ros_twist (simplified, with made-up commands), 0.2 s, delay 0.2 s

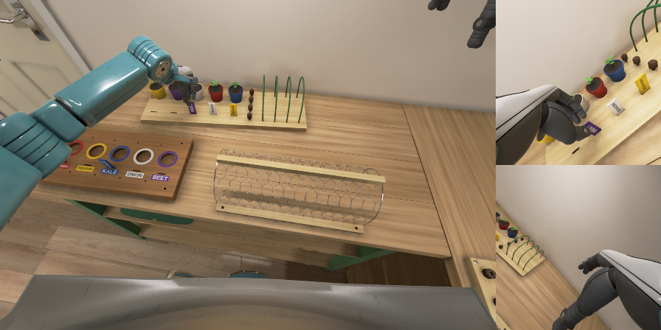R 502 -308 388, 0 0 -100, 100 0 0, 96, tips 15 -12 123, 21 106 124, 4 106 125. L 662 203 84, 0 0 -100, -100 4 0, 16, tips 15 -31 125, 24 -62 125, 6 -62 126. Base. Head 2 58. Camera 132 2 543, 53 1 -85, 3 -100 0

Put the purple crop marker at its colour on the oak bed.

right_twist: {linear: {x: 0.000, y: 0.000, z: 0.000}, angular: {x: 0.00, y: 0.00, z: 0.00}}
right_gripper: {position: 0.096}
right_thumb: {thumb_x: 0.000, thumb_y: 0.000, thumb_z: 0.000}
right_index: {index_x: 0.000, index_y: 0.000, index_z: 0.000}
right_middle: {middle_x: 0.000, middle_y: 0.000, middle_z: 0.000}
left_twist: {linear: {x: 0.000, y: 0.000, z: -0.016}, angular: {x: 0.00, y: 0.00, z: 0.00}}
left_gripper: {position: 0.016}
left_thumb: {thumb_x: 0.000, thumb_y: 0.000, thumb_z: 0.000}
left_index: {index_x: 0.000, index_y: 0.000, index_z: 0.000}
left_middle: {middle_x: 0.000, middle_y: 0.000, middle_z: 0.000}
cmd_vel: {linear: {x: 0.000, y: 0.000}, angular: {z: 0.00}}
head: {pan: 0.00, tilt: 0.00}
